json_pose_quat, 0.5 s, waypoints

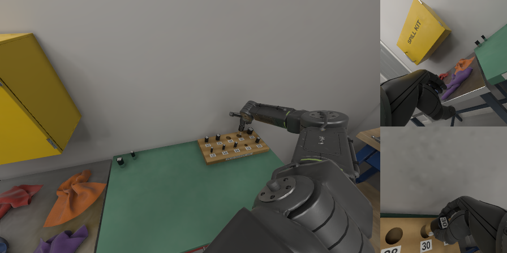R 417 -700 918, -1 0 -100, 45 -89 0, 23, tips 13 21 104, 19 57 105, 5 57 105, -8 35 47, -18 35 43. L 265 258 900, 50 0 -87, -87 0 -50, 39, tips 13 -14 105, 18 -66 105, 3 -65 105, -11 -65 102, -23 -67 92. Base. Head -40 40. Camera 117 -57 1463, 59 -49 -64, -64 -77 0
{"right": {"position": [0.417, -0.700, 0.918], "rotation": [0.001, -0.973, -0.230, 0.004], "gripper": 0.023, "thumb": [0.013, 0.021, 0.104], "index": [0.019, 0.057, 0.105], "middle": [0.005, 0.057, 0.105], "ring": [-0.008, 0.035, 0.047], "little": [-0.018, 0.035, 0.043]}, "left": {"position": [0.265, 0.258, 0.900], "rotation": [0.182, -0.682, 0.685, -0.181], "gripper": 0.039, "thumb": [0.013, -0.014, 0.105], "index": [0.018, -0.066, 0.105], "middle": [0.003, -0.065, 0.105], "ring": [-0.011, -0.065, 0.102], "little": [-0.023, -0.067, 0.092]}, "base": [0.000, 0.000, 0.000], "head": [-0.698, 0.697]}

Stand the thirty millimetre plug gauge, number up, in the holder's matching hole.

{"right": {"position": [0.417, -0.698, 0.907], "rotation": [0.000, -0.973, -0.230, 0.004], "gripper": 0.008, "thumb": [0.014, 0.038, 0.099], "index": [0.019, 0.048, 0.102], "middle": [0.005, 0.048, 0.102], "little": [-0.018, 0.036, 0.043]}, "left": {"position": [0.264, 0.258, 0.900], "rotation": [0.182, -0.682, 0.685, -0.182], "thumb": [0.013, -0.013, 0.105], "middle": [0.003, -0.066, 0.105], "ring": [-0.011, -0.066, 0.102]}}
